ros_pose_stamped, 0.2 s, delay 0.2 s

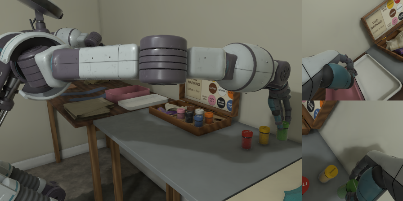R 821 -681 115, 8 -18 -98, 96 28 3, 33, tips 21 32 153, 30 85 154, 6 86 154. L 646 277 207, 8 -1 -100, -98 17 -8, 0, tips 44 -96 117, 41 -136 150, 8 -50 80. Base. Camera -131 -1148 497, 56 78 -28, 81 -59 -4
right_pose: {position: {x: 0.8206, y: -0.6814, z: 0.1149}, orientation: {x: 0.597, y: 0.796, z: -0.047, w: 0.087}}
right_gripper: {position: 0.0334}
right_thumb: {thumb_x: 0.0211, thumb_y: 0.0315, thumb_z: 0.1527}
right_index: {index_x: 0.0300, index_y: 0.0845, index_z: 0.1542}
right_middle: {middle_x: 0.0057, middle_y: 0.0861, middle_z: 0.1539}
left_pose: {position: {x: 0.6459, y: 0.2769, z: 0.2066}, orientation: {x: -0.642, y: 0.766, z: -0.029, w: 0.025}}
left_gripper: {position: 0.0000}
left_thumb: {thumb_x: 0.0439, thumb_y: -0.0956, thumb_z: 0.1166}
left_index: {index_x: 0.0406, index_y: -0.1365, index_z: 0.1499}
left_middle: {middle_x: 0.0077, middle_y: -0.0499, middle_z: 0.0803}
base: {forward: 0.0000, left: 0.0000, turn_left: 0.000}

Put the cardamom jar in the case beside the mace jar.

right_pose: {position: {x: 0.8191, y: -0.6609, z: 0.1573}, orientation: {x: 0.570, y: 0.816, z: -0.045, w: 0.086}}
right_gripper: {position: 0.0184}
right_thumb: {thumb_x: 0.0236, thumb_y: 0.0550, thumb_z: 0.1467}
right_index: {index_x: 0.0300, index_y: 0.0685, index_z: 0.1502}
right_middle: {middle_x: 0.0063, middle_y: 0.0789, middle_z: 0.1515}
left_pose: {position: {x: 0.6459, y: 0.2771, z: 0.2065}, orientation: {x: -0.642, y: 0.766, z: -0.029, w: 0.025}}
left_thumb: {thumb_x: 0.0438, thumb_y: -0.0955, thumb_z: 0.1166}
left_index: {index_x: 0.0411, index_y: -0.1356, index_z: 0.1499}
left_middle: {middle_x: 0.0077, middle_y: -0.0499, middle_z: 0.0800}
base: {forward: 0.0001, left: 0.0000, turn_left: 0.000}
